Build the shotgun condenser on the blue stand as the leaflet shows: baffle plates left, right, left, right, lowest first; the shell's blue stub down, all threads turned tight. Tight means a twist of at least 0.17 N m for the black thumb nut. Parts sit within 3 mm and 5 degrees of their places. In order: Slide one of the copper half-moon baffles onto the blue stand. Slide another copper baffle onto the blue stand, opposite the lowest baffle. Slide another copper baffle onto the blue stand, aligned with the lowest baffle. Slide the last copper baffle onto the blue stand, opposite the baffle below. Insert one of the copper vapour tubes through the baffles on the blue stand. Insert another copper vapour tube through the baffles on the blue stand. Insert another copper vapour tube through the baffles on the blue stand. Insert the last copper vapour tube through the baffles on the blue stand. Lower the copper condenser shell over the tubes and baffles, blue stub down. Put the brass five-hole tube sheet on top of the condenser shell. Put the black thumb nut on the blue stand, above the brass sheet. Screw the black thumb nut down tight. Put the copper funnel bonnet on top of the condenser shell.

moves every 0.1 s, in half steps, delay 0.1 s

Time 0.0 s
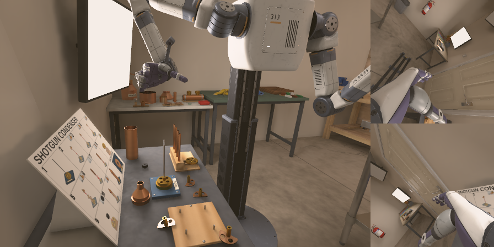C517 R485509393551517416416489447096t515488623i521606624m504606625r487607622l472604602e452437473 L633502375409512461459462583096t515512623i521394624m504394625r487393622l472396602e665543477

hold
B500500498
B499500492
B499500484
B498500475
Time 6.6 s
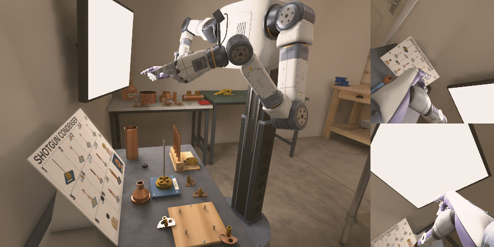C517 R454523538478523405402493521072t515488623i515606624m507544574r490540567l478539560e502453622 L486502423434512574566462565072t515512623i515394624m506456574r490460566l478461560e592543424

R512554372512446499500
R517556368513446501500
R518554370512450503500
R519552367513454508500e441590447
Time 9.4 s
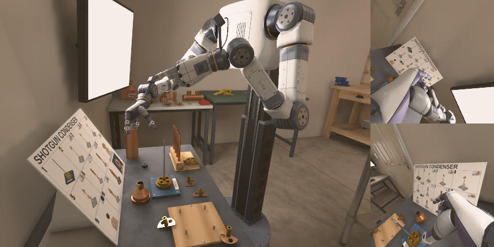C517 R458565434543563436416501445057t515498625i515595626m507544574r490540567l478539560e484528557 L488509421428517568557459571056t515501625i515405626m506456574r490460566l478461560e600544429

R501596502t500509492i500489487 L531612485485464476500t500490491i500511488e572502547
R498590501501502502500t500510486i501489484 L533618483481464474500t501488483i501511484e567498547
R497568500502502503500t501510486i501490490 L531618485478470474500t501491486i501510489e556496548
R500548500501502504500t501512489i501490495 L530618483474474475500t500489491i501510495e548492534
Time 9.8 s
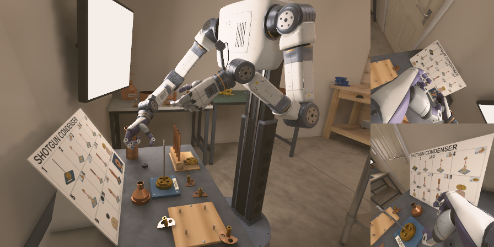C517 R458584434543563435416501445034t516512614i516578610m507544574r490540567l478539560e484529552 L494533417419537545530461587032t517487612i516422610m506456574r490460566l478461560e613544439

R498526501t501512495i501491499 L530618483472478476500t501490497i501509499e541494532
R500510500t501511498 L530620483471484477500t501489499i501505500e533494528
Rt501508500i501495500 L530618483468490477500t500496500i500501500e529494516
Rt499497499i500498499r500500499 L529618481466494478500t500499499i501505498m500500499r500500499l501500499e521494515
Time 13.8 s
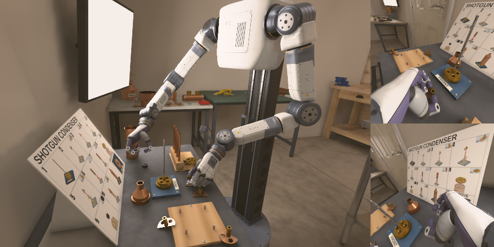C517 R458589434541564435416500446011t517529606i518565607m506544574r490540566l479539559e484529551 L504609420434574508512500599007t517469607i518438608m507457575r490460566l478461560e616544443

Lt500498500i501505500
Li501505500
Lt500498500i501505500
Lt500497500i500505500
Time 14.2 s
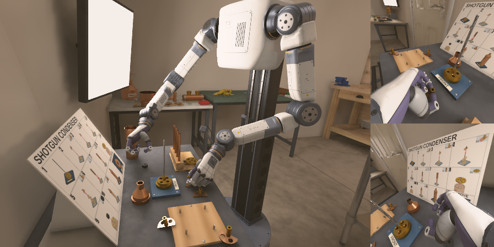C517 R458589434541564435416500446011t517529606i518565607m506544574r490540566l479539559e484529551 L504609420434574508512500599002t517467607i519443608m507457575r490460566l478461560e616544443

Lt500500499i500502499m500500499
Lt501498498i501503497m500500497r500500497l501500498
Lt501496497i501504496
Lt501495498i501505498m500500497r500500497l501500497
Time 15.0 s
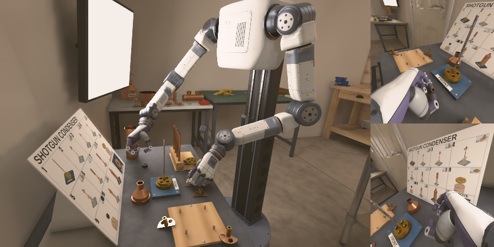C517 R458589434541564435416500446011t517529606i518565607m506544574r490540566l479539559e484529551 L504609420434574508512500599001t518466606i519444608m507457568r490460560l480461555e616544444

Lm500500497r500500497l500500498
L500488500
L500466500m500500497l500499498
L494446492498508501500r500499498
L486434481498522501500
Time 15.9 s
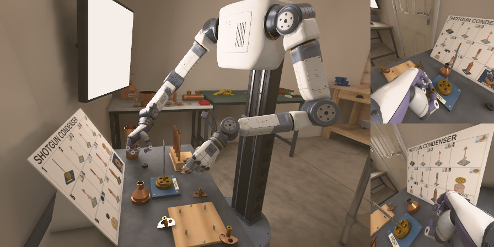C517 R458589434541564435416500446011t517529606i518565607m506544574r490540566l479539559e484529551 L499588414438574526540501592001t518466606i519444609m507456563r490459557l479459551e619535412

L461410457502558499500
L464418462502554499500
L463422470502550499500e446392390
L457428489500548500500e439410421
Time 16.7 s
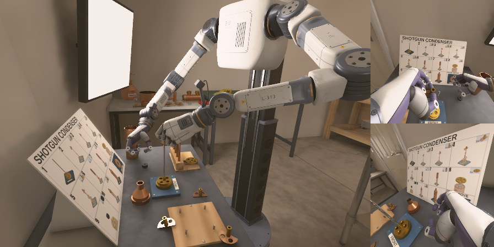C517 R458589434541564435416500446011t517529606i518565607m506544574r490540566l479539559e484529551 L484559408468575559588500547002t518466606i519444609m507455563r490458556l478458551e599502374

hold
hold
L500500500
hold
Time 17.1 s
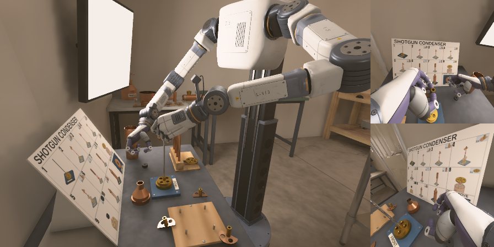C517 R458589434541564435416500446011t517529606i518565607m506544574r490540566l479539559e484529551 L483557410473575561591500541002t518466606i519444609m507455563r490457556l478458551e595498372

hold
hold
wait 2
L501500502
hold
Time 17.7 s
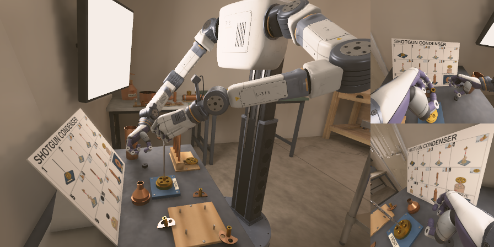C517 R458589434541564435416500446011t517529606i518565607m506544574r490540566l479539559e484529551 L482557410473575561591500541002t518466606i519444609m507455563r490458556l478458551e595498372

hold
hold
L498508511497504500500
L494516519496506501500
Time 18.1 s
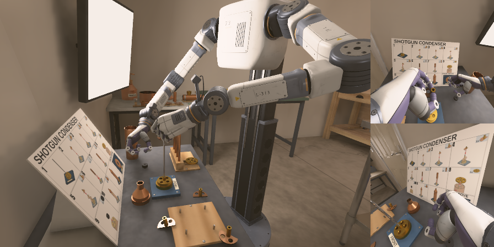C517 R458589434541564435416500446011t517529606i518565607m506544574r490540566l479539559e484529551 L482557411473575560592501540002t518466606i519444609m507455563r490458556l478458551e595498372

L493518518496504501500
L498516507
L500514503
L502514499
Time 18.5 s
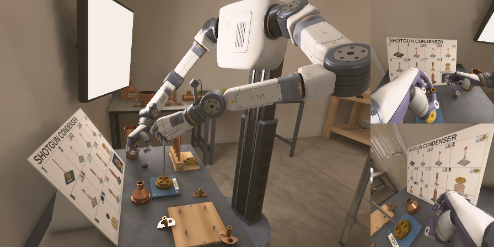C517 R458589434541564435416500446011t517529606i518565607m506544574r490540566l479539559e484529551 L482561413474576559592502539002t518466606i519444609m507455563r490458556l478458551e593501373

hold
L500504500
hold
hold
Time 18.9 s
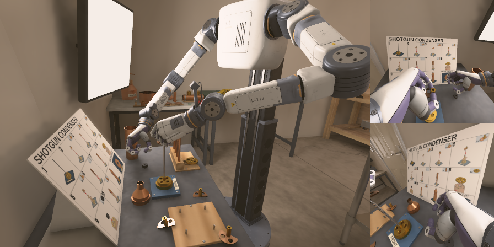C517 R458589434541564435416500446011t517529606i518565607m506544574r490540566l479539559e484529551 L482562413474576559592502539002t518466606i519444609m507455563r490458556l478458551e593501374

hold
L500526500
L500554500
L501576502500498500500i501505496r500499500
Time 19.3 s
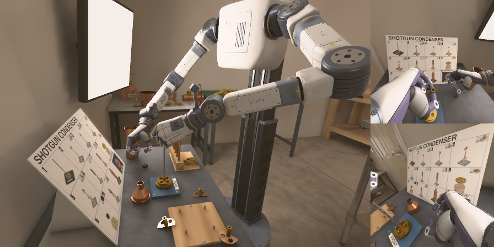C517 R458589434541564435416500446011t517529606i518565607m506544574r490540566l479539559e484529551 L482566413474576559592501539002t518466606i519444609m507455563r490457556l478458551e593502374

L500584500
L502588499500496500500
L500584500
L501580502
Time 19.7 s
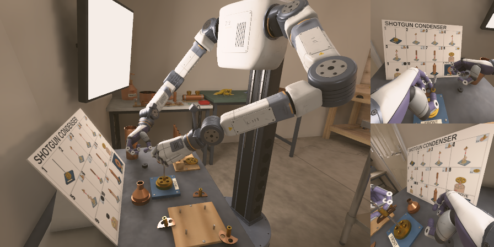C517 R458589434541564435416500446011t517529606i518565607m506544574r490540566l479539559e484529551 L482585413473576559591501540002t518466606i519444608m507455563r490457556l478458551e587509379

L500574500499498498500
L500558500
L500536500
L500516500
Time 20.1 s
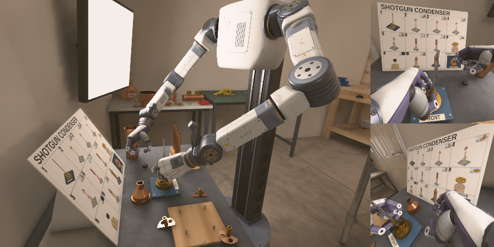C517 R458589434541564435416500446011t517529606i518565607m506544574r490540566l479539559e484529551 L482597413473576559591501541002t518466606i519444608m507455563r490457556l478458551e578508380

hold
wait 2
Lt500498500i500503499
Lt499500500i500501500
Lt500502500i500498500
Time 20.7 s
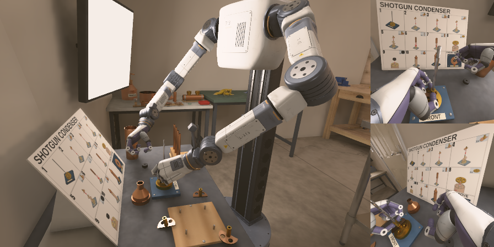C517 R458589434541564435416500446011t517529606i518565607m506544574r490540566l479539559e484529551 L482597413473576559591501541002t517466606i519443608m507455563r490457556l478458551e577508380

Lt500504500i500495500
Lt500508501i499490499m500501503r500501502l500501501
Lt500505501m500501506r500500504l501502505
Lt500502500i499496500m500500506r500501504l500501504
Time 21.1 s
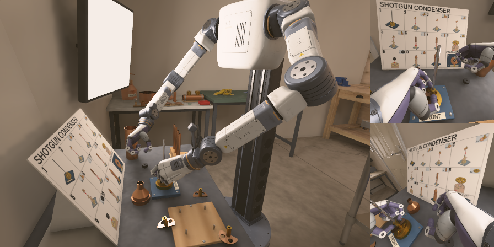C517 R458589434541564435416500446011t517529606i518565607m506544574r490540566l479539559e484529551 L482598413473576558591501541013t517473607i518434607m507456566r490457558l478459552e577508380

Lm500500506r500503504l501502504
Lm500501505r500503504l500501504
Lm500501504r500501505l500501504
hold
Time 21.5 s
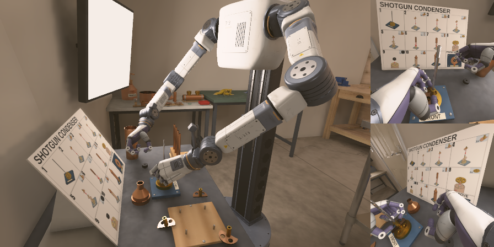C517 R458589434541564435416500446011t517529606i518565607m506544574r490540566l479539559e484529551 L482597413473576558591501541012t517472606i518434608m507457573r490460564l478461558e577508380

Lr500500502
Lr500500501l501500501
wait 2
L509488478
L520478456500498500500
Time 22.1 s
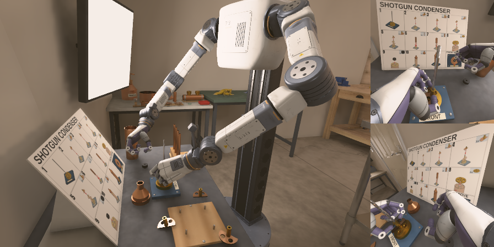C517 R458589434541564435416500446011t517529606i518565607m506544574r490540566l479539559e484529551 L482597412473576558591501541012t517472606i518434608m507457574r490460566l479461560e577507379

L524478438500492500500
L523486433500486497500
L515494439501482494500
L507502452501482494500
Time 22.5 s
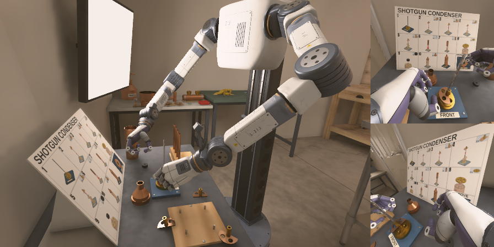C517 R458589434541564435416500446011t517529606i518565607m506544574r490540566l479539559e484529551 L486593399469577556587500549012t517472606i518434608m507457574r490460566l479461560e581501375

L503508460501480494500
L504508458498480494500
L508512444497476492500
L509514421498464491500
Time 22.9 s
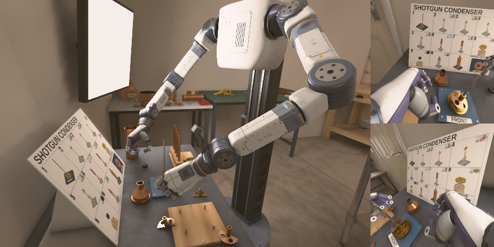C517 R458589434541564435416500446011t517529606i518565607m506544574r490540566l479539559e484529551 L487595389465579551579496561012t517472606i518434608m507457574r490460566l479461560e593513381

L508516402499454488500
L509520394498450487500e510544537
L508518402499454488500e494532529
L506514424498464491500e489522523
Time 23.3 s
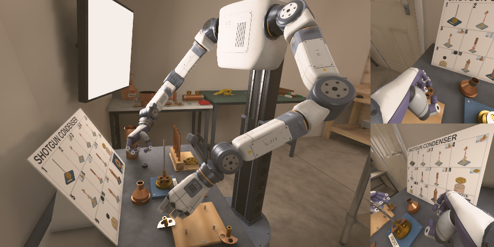C517 R458589434541564435416500446011t517529606i518565607m506544574r490540566l479539559e484529551 L489599369458582538555490583012t517472606i518434608m507457574r490460566l479461560e596521388

L504508448498474494500
L499502476498486497500
L498500491
L497500500500500500500
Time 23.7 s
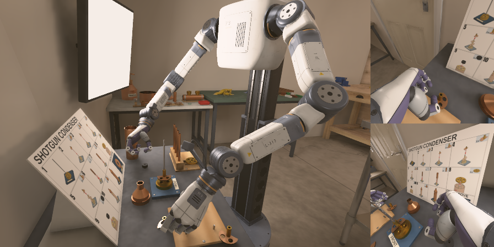C517 R458589434541564435416500446011t517529606i518565607m506544574r490540566l479539559e484529551 L490600362456584532544489589012t517472606i518434608m507457574r490460566l479461560e594524391

hold
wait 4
L498500501
hold
hold
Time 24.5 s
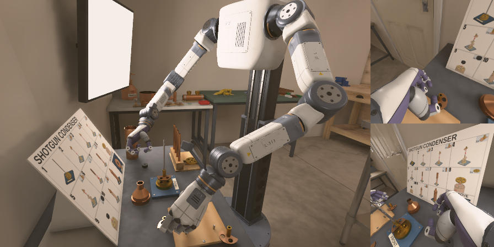C517 R458589434541564435416500446011t517529606i518565607m506544574r490540566l479539559e484529551 L489600362456584532544489589012t517472606i518434608m507457574r490460566l479461560e594524390

L490514510
L483530520503500500500
L481538521
L488532514
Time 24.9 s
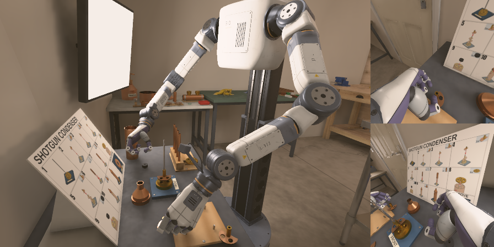C517 R458589434541564435416500446011t517529606i518565607m506544574r490540566l479539559e484529551 L487605365456583533545488589012t517472606i518434608m507457574r490460566l479461560e590526393

L493518508
hold
L500500500
Lt500495500i500505500
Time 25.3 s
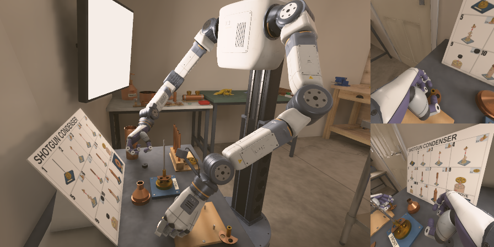C517 R458589434541564435416500446011t517529606i518565607m506544574r490540566l479539559e484529551 L486608366456583533544488589012t517472606i518434608m507457574r490460566l479461560e588527395

hold
Li500505500
Lt500498500i501505500
Li501505500
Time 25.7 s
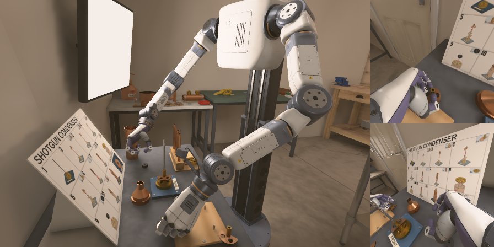C517 R458589434541564435416500446011t517529606i518565607m506544574r490540566l479539559e484529551 L486608366456583533544488589004t517467607i518440608m507457574r490460566l479461560e588527395

Lt500498500i501505500
Lt500497500i500505500
Lt500500499i500501499
Lt500498498i500503498m500500499r500500499l500500499
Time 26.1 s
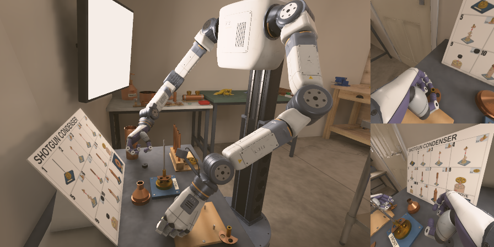C517 R458589434541564435416500446011t517529606i518565607m506544574r490540566l479539559e484529551 L486608366456583533544488589001t517466607i518444609m507457574r490460566l479461560e588527395

Lt501496497i501504497m500500497r500500497l500500497
Ll501500497
Lt501496498i501505497m500500497r500500497
Lm500500497r500500497l501499497
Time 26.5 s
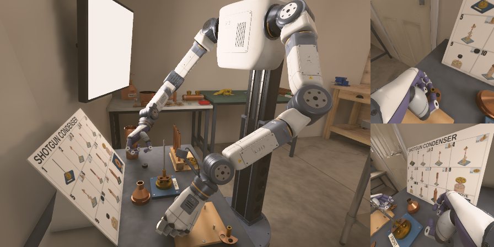C517 R458589434541564435416500446011t517529606i518565607m506544574r490540566l479539559e484529551 L486608366456583533544488589001t518466606i519444608m507456571r490460563l479461557e588527395

Lm500500497r500500497
Lt500496498m500500497r500500497l500500498
Lm500500497r500500497l500500498
L497488500
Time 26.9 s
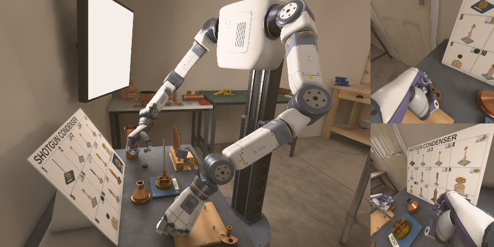C517 R458589434541564435416500446011t517529606i518565607m506544574r490540566l479539559e484529551 L486608366456583533544488589001t518466606i519444608m507456567r491460559l479460554e588527395

L493468498m500500497r500499498l500499498
L492450506501498502500
L495438524500496503500
L498432544499496506500m500499499r499499499l500499499
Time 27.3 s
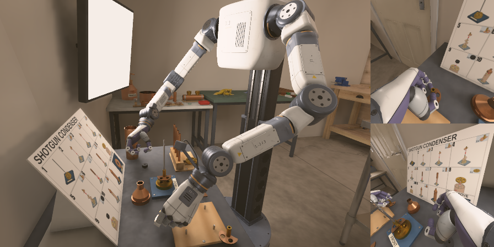C517 R458589434541564435416500446011t517529606i518565607m506544574r490540566l479539559e484529551 L484599368455583533543488589001t518466606i519444608m507456564r491459557l479459552e592527394

L500426560498494507500e545512514
L501422566497492510500
L500418567497492510500r500499499
L498420568499492508500
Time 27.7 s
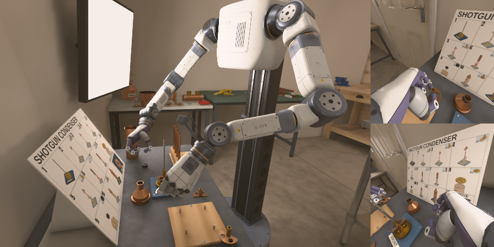C517 R458589434541564435416500446011t517529606i518565607m506544574r490540566l479539559e484529551 L484582380448581528539493592001t518466606i519444608m507455563r490458556l478459551e601530398

L498420568499492508500
L499422570497494510500
L499422570497494510500e508514524
L499430573499494508500
